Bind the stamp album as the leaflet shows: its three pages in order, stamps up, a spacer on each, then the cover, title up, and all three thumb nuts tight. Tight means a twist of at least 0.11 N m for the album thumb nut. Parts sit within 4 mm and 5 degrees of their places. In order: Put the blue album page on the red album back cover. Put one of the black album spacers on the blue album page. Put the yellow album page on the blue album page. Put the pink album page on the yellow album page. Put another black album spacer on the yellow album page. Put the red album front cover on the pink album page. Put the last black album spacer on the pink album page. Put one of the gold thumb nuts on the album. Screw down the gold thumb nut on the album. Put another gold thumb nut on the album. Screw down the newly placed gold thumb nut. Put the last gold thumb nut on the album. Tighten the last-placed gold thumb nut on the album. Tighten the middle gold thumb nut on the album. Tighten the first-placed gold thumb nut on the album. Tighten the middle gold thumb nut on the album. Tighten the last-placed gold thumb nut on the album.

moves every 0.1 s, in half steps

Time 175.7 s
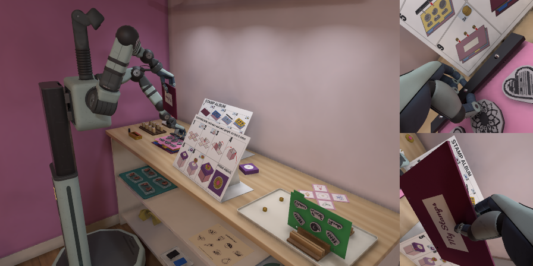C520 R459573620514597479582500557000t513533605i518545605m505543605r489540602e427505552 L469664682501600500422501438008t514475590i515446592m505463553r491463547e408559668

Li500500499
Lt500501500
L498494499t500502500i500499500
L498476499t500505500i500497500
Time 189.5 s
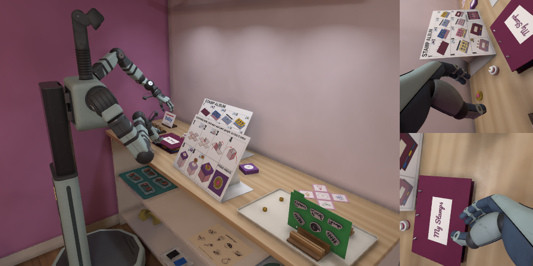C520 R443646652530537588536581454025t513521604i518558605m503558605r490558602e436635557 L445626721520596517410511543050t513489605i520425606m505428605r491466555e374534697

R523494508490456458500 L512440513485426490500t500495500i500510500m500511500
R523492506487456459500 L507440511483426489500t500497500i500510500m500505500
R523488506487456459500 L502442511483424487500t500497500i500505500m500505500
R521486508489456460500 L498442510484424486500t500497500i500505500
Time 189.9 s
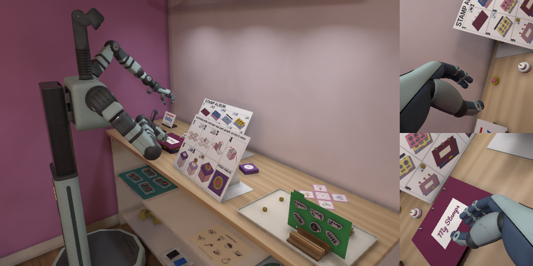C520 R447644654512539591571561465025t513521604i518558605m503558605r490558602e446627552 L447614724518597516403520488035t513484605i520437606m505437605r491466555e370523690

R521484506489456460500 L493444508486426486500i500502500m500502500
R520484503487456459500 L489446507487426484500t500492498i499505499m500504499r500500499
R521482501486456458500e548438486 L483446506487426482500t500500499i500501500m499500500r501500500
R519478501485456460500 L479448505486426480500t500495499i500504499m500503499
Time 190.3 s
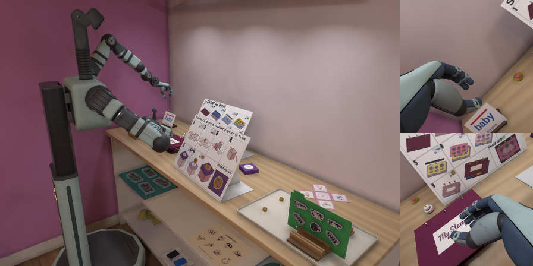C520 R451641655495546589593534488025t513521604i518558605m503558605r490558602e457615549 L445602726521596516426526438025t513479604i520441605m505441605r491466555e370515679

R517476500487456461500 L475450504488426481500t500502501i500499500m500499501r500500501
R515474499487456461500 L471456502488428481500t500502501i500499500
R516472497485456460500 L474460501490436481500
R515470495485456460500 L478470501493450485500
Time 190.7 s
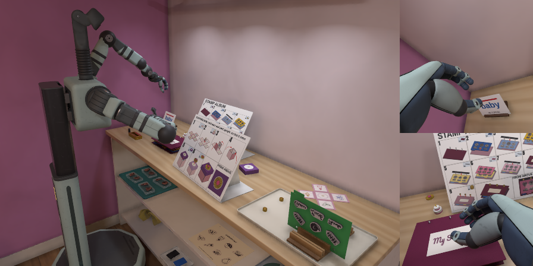C520 R455636655483559579598506517025t513521604i518558605m503558605r490558602e463603545 L441593727525595520470527409028t513481604i520440605m505440606r492466556e372511668

R513466494485456460500 L484478503495464490500
R507464492483456460500 L489488500498480495500
R504462489483456460500
R501462485485458460500e509456482
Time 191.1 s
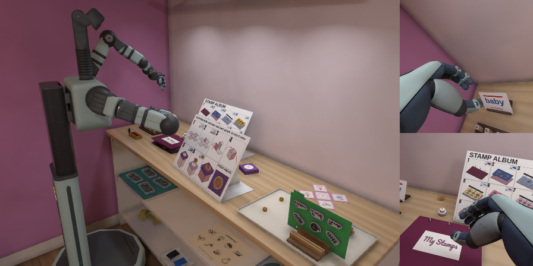C520 R457629653479573565586482548025t513521604i518558605m503558605r490558602e466592541 L439590727526594522487526404028t513481604i520440605m505440606r492466556e373510665

R500460483485458460500e506458483
R496458477483458460500e506456483
R491456473483458460500
R484456468483458460500
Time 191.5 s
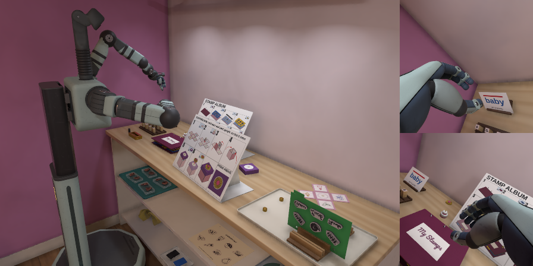C520 R457621648485585550559467574025t513521604i518558605m503558605r490558602e467583537 L439590728526594522487526404028t513481604i520440605m505440606r492466556e373510665

R481456465484458458500
R479458464485462460500
R479462464486466463500
R483470472489472472500
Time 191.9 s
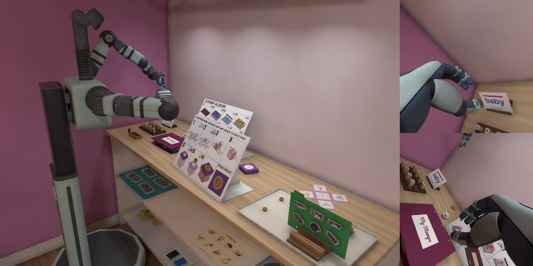C520 R453613641499593537525464590025t513521604i518558605m503558605r490558602e467573533 L439590727526594522487526404028t513481604i520440605m505440606r492466556e373510665

R486478480492480480500
R491488490495490490500
hold
R497498501
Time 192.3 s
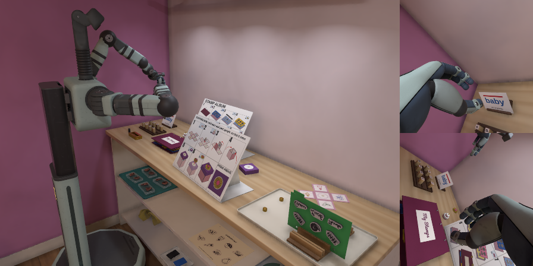C520 R452611638505594534514466593025t513521604i518558605m503558605r490558602e467570532 L439590727526594522487526404028t513481604i520440605m505440606r492466556e373510665

hold
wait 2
R496498500 L496500500
R495498502 L495500502
hold
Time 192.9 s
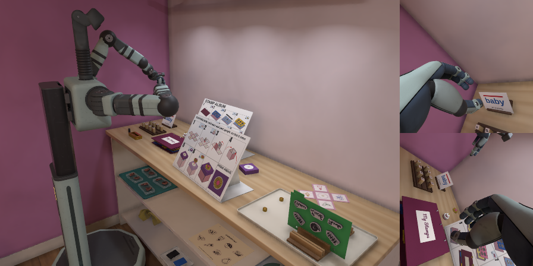C520 R452610638505594534514466593025t513521604i518558605m503558605r490558602e467570532 L439590728526594522487526404028t513481604i520440605m505440606r492466556e373510665

hold
hold
B500499499
B501495492
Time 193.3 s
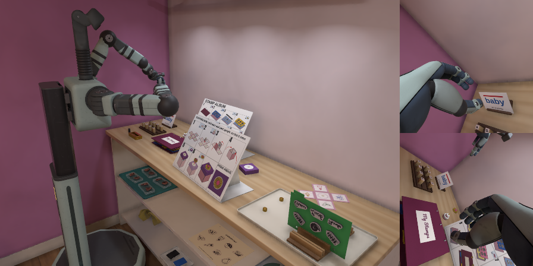C520 R452610638505594534514466593025t513521604i518558605m503558605r490558602e467570532 L439590728526594522486526404028t513481604i520440605m505440606r492466556e373510665

B503486480
B504476465
B505466451
B506459439
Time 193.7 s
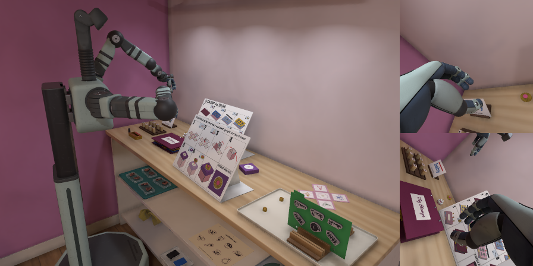C520 R464610619509594533525466591025t513521604i518558605m503558605r490558602e467570515 L461591709529594518476526407028t513481604i520440605m505440606r492466556e386510656

B507453431
B507450426
B507448424
B507450426
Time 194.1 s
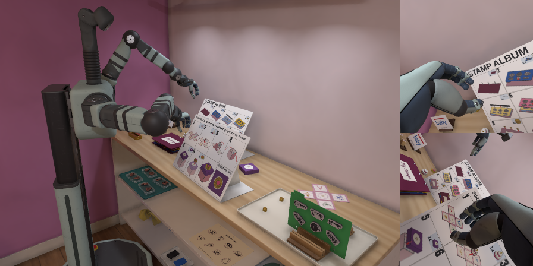C520 R481610576515594531543466583025t513521604i518558605m503558605r490558602e461570476 L498590665532594512456526414028t513481604i520440605m505440606r492466556e412510631

B506453431
B506458439
B505465449
B504475462
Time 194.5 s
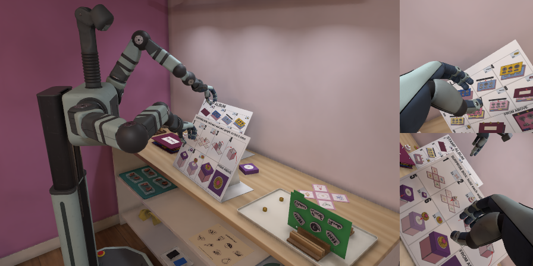C520 R487610541520594528557465575025t513521604i518558605m503558605r490558602e450570444 L518590625534594507442527423028t513481604i520440605m505440606r492466556e430510605

B502485477
B502494489
B505495489
B510489478
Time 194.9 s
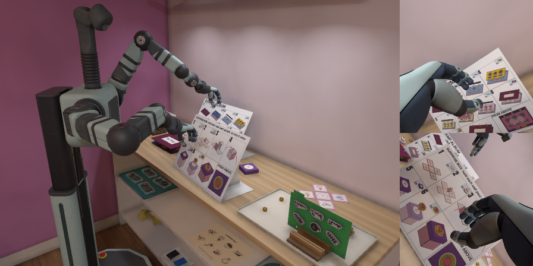C520 R487610535522594526560466572025t513521604i518558605m503558605r490558602e447570436 L523590618534594505439526425028t513481604i520440605m505440606r492466556e434510599

B517480463
R505502483502500500500 B523473449
B527467438
B529463430
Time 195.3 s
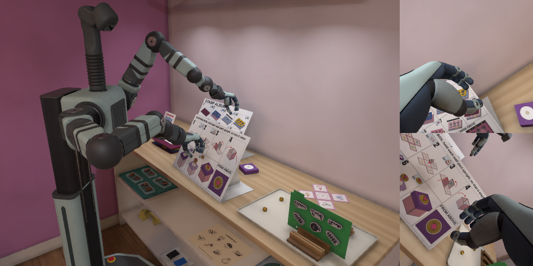C520 R495611504526594523571466562025t513521604i518558605m503558605r490558602e439570417 L543591580534594500428526436028t513481604i520440605m505440606r492466556e450511579

B531461425
B531460424
B530461427
B528464433
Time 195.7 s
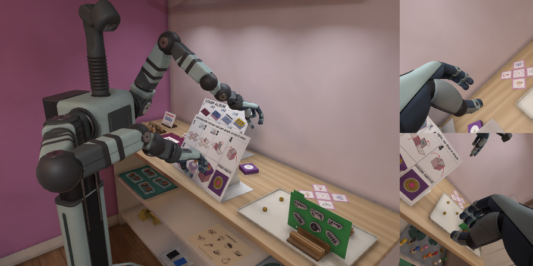C520 R496610463530594517582465545025t513521604i518558605m503558605r490558602e423570390 L560590528533594492416526453028t513481604i520440605m505440606r492466556e468510546

B525469441
B521475452
B515483465
B508490480
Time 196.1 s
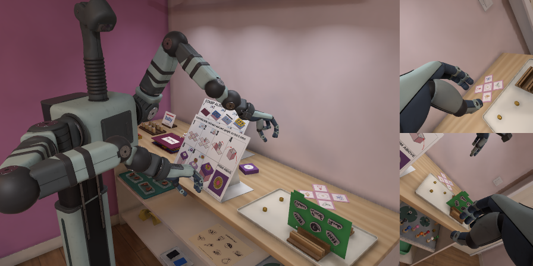C520 R493611438532594513587465534025t513521604i518558605m503558605r490558602e409570374 L564590494532594489410526464028t513481604i520440605m505440606r492466556e477510522

hold
hold
hold
hold
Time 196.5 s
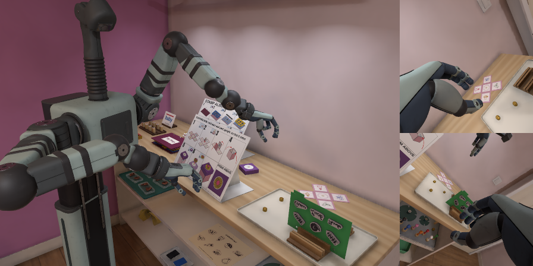C520 R492610439532594512587465534025t513521604i518558605m503558605r490558602e408570373 L563590495532594488410526464028t513481604i520440605m505440606r492466556e477510520

hold
hold
hold
hold
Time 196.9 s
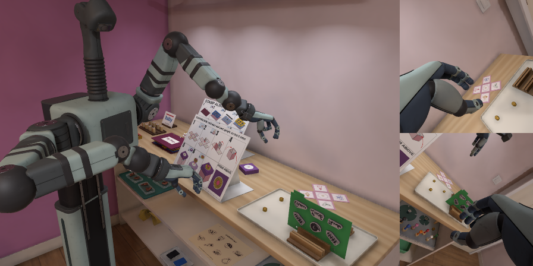C520 R492610438532594513587465534025t513521604i518558605m503558605r490558602e407570373 L564590493532594488410526464028t513481604i520440605m505440606r492466556e477510520

hold
hold
L504520505498500501500
L509542505500500503500
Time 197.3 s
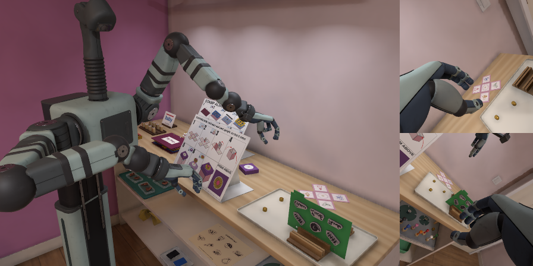C520 R492610438532594513587465534025t513521604i518558605m503558605r490558602e407570373 L564593494532594488410526464028t513481604i520440605m505440606r492466556e478511520

L514566507501500507500
L515584506501500507500
L514598504502498509500
L510604502503498510500
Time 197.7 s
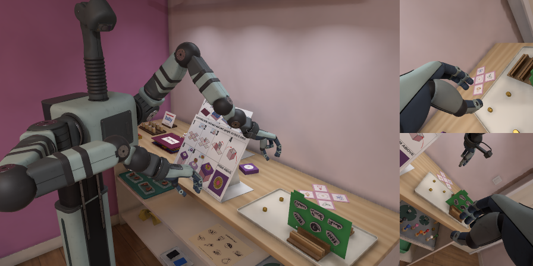C520 R492610438532594513587465534025t513521604i518558605m503558605r490558602e407570373 L567611495526596490409521464028t513481604i520440605m505440606r492466556e488519516

L506606500505498512500
L501604502506498513500
L498604504507498518500
L495604507507498520500
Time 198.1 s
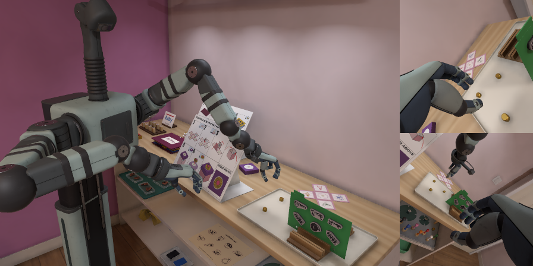C520 R492610438532594513587465534025t513521604i518558605m503558605r490558602e407570373 L567634495515599495408512463028t513481604i520440605m505440606r492466556e498533510

L494598508508498522500
L491586508508500522500
L492566506506500516500
L495546504502500509500
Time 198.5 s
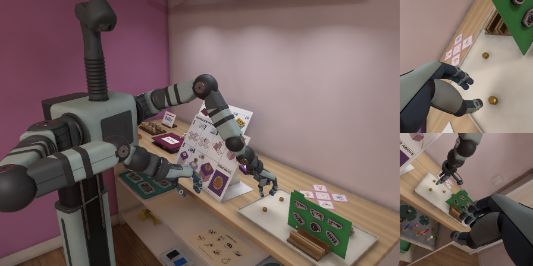C520 R492610438532594513587465534025t513521604i518558605m503558605r490558602e407570373 L566651497501600500407501463028t513481604i520440605m505440606r492466556e503546507

L497524503
hold
L498498501500500500500
L498498501
hold
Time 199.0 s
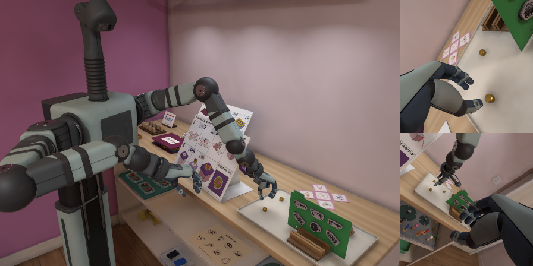C520 R492610438532594513587465534025t513521604i518558605m503558605r490558602e407570373 L566653497500600500407500463028t513481604i520440605m505440606r492466556e504548507

L498502501
L497520503
L497540503
L498550501
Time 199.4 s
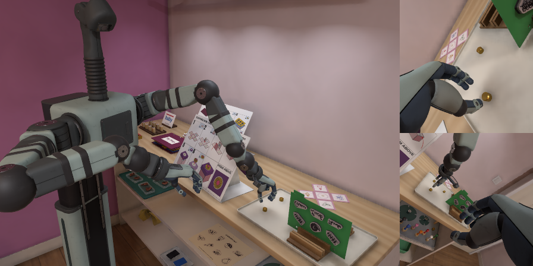C520 R492610438532594513587465534025t513521604i518558605m503558605r490558602e407570373 L565657497500600500407500463028t513481604i520440605m505440606r492466556e505552506

L498546501
L498538501
L497530503500500500500
L497516503
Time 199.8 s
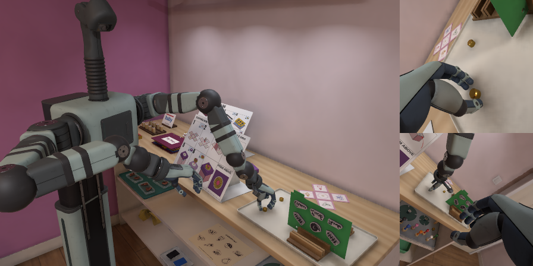C520 R492610438532594513587465534025t513521604i518558605m503558605r490558602e407570373 L565666497500600500407500463028t513481604i520440605m505440606r492466556e507559505

hold
hold
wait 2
L500500500
hold
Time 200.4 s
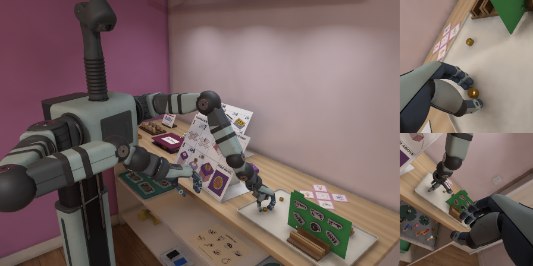C520 R492610438532594513587465534025t513521604i518558605m503558605r490558602e407570373 L565666497500600500407500463029t513481604i520440605m505440605r492466556e507560505

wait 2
Lt500491501i498504501m498504501
Lt500492501
L500500503
Lt500499500i500505500m499500501
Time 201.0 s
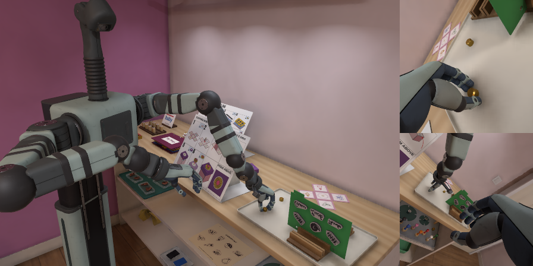C520 R492610438532594513587465534025t513521604i518558605m503558605r490558602e407570373 L565666496500600500407500463019t512476606i518444606m503444606r492466556e507560505

Lt500498499i500506499m499502500
hold
Lt500498500
Lt500498500i500502500
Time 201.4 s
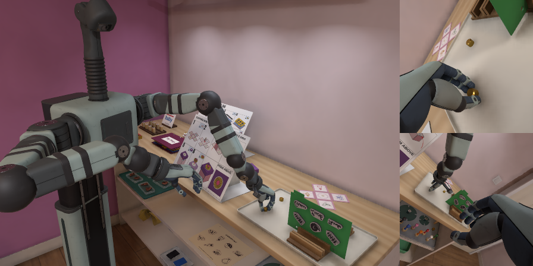C520 R492610438532594513587465534025t513521604i518558605m503558605r490558602e407570373 L566666497500600500407500463014t513474605i518449605m502446606r492466556e507560505

Lt501497500i499503500
Li499504500
Lt500498500i499505499
hold
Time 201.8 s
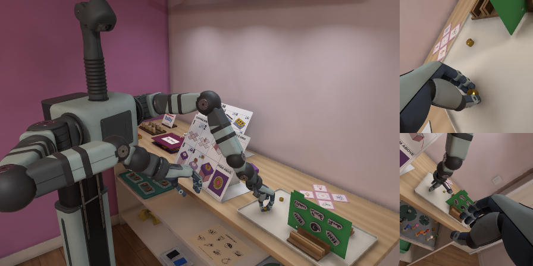C520 R492610438532594513587465534025t513521604i518558605m503558605r490558602e407570373 L566666497500600500407500463013t513474605i517450606m502446606r492466556e507560505

Li500503499
Li501501499m499501500
hold
hold
L497498503i500501500
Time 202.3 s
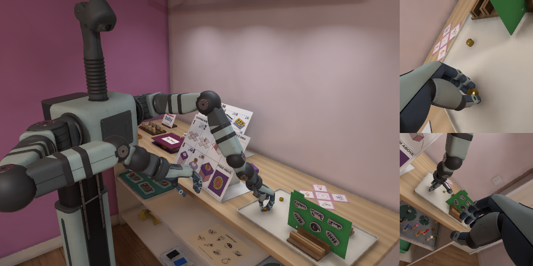C520 R492610438532594513587465534025t513521604i518558605m503558605r490558602e407570373 L566666497500600500407500463013t513473606i518449605m501447606r492466556e507560505

L497482503i499502500m499501501
L500460503m499502500
L501438504499496498500i498504499
L499426511497492500500i499503499
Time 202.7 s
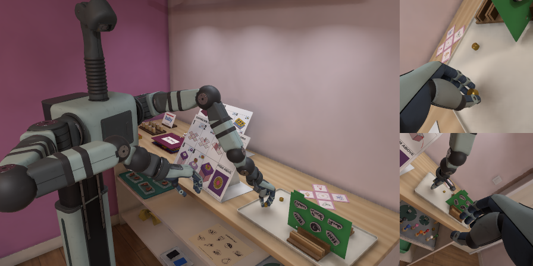C520 R492610438532594513587465534025t513521604i518558605m503558605r490558602e407570373 L566659497500600500407500462012t513474606i517449606m500448606r492466556e506554506

L500414521493482498500i500501499
L502406530491474495500i501500499
L503400531489468493500i502500499
L501398533491466492500i502501499
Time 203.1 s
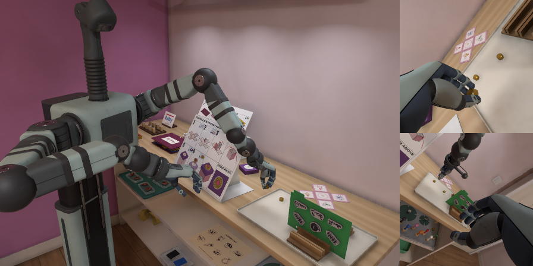C520 R492610438532594513587465534025t513521604i518558605m503558605r490558602e407570373 L567640502504600494415500447012t513474606i518449605m500448606r492466556e502539512

L499398530491466492500
L495398528491466489500
L491398526491464489500
L488398526494464490500
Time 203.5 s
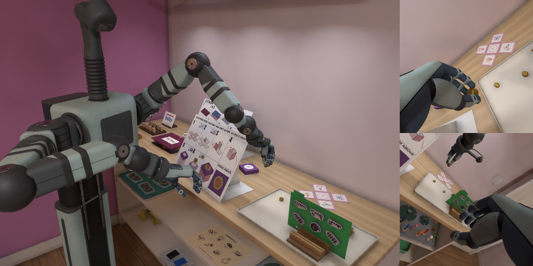C520 R492610438532594513587465534025t513521604i518558605m503558605r490558602e407570373 L566619507513599489431501427012t513473606i519449605m500448606r492466556e496526518

L487398524494464490500
L484400521495466488500
L481406518497468487500
L482414513498470488500
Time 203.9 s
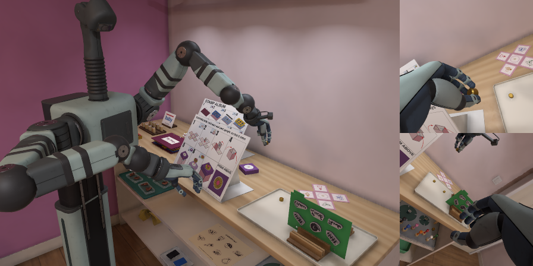C520 R492610438532594513587465534025t513521604i518558605m503558605r490558602e407570373 L564598512524597490452503413012t513473606i519449605m500448606r492466556e487517519

L485434507501476492500
L488454505500482494500
L493476504500490497500
hold
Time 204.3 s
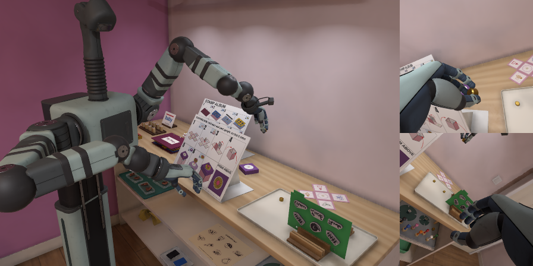C520 R492610438532594513587465534025t513521604i518558605m503558605r490558602e407570373 L562588512530595494464505407012t513473606i519449605m500448606r492466556e483515517

hold
hold
hold
hold
B499502501
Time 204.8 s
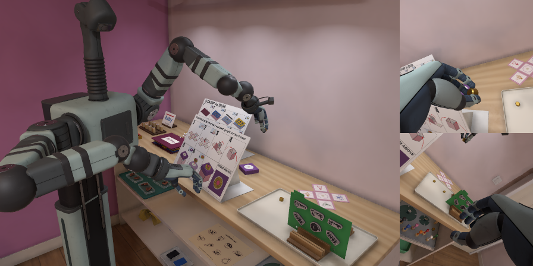C520 R492610438532594513587465534025t513521604i518558605m503558605r490558602e407570373 L562588512530595494464505407012t513473606i519449605m500448606r492466556e482515517

B494506506
B488513513
B481521520
B476528526
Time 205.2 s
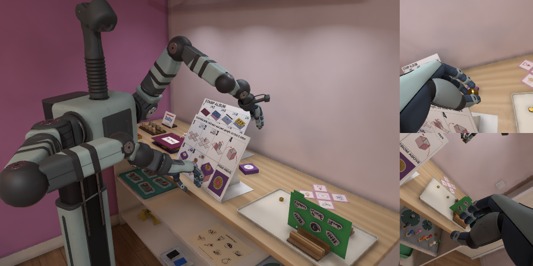C520 R493611450532594514586465538025t513521604i518558605m503558605r490558602e410570379 L559588527530595496468506405012t513473606i519449605m500448606r492466556e480514527

B470534532
B464540537
B460544541
B457547545
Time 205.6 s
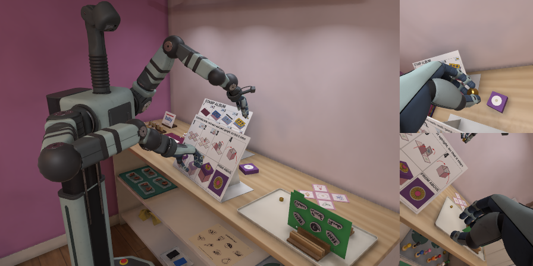C520 R492610483530594517581465547025t513521604i518558605m503558605r490558602e417570402 L550588567530595499479505402012t513473606i519449605m500448606r492466556e472514556

B454550548
B452552550
B451552550
B451552550
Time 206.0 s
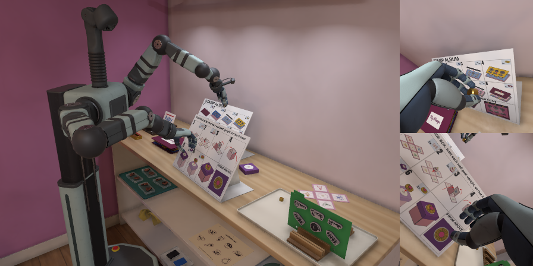C520 R486610525527594521574466558025t513521604i518558605m503558605r490558602e423570433 L530588617530595503493505400012t513473606i519449605m500448606r492466556e455514593

B452551549
B455549547
B458545544
B462542540
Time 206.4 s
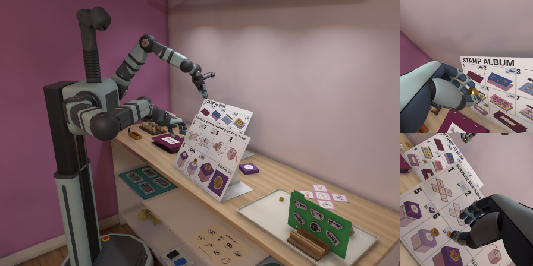C520 R474610563524594525565466568025t513521604i518558605m503558605r490558602e425570464 L506588660530595507507505400012t513473606i519449605m500448606r492466556e434515627

B467537535
B472531529
B478525523
B484518517
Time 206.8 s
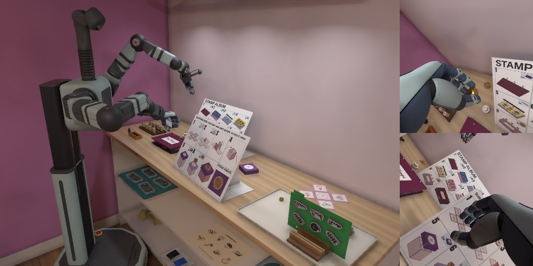C520 R464610585522594527559466573025t513521604i518558605m503558605r490558602e423570484 L488588684529595509515505401012t513473606i519449605m500448606r492466556e419515647

B491511510
hold
hold
hold
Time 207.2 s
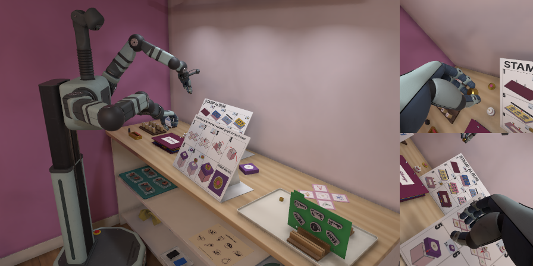C520 R464610588521594527559466573025t513521604i518558605m503558605r490558602e423570488 L486588687529595510516505401012t513473606i519449605m500448606r492466556e415515651

hold
hold
hold
hold
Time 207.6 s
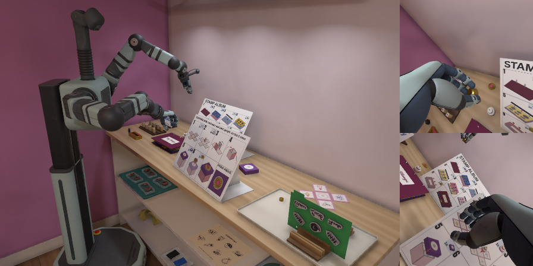C520 R463610588522594527558465573025t513521604i518558605m503558605r490558602e423570488 L486588687529595510516505401012t513473606i519449605m500448606r492466556e415515651

hold
hold
hold
hold
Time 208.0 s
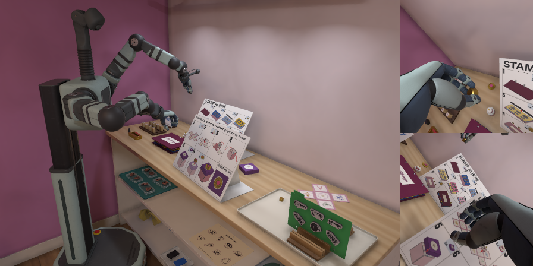C520 R463610588521594527558465573025t513521604i518558605m503558605r490558602e423570488 L486588687529595510516505401012t513473606i519449605m500448606r492466556e415515651

E510501
E534504
E567509
E600513
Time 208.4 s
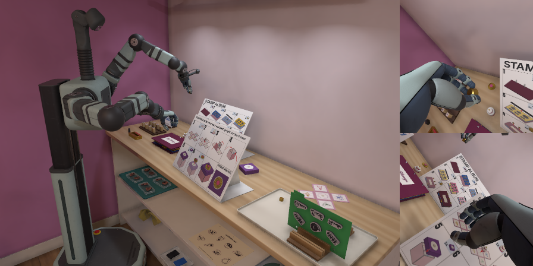C520 R463610588521594527558465573025t513521604i518558605m503558605r490558602e423570488 L486588687529595510516505401012t513473606i519449605m500448606r492466556e415515651

E627516
E643518
E646518
E635517
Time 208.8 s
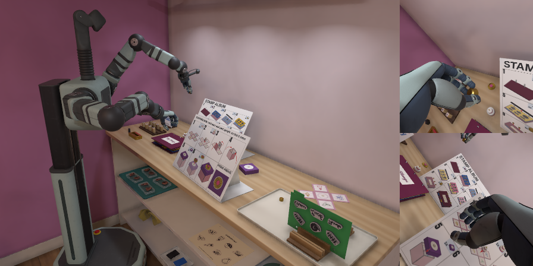C520 R463610588521594527558465573025t513521604i518558605m503558605r490558602e423570488 L486588687529595510516505401012t513473606i519449605m500448606r492466556e415515651

E611514
E578510
hold
hold
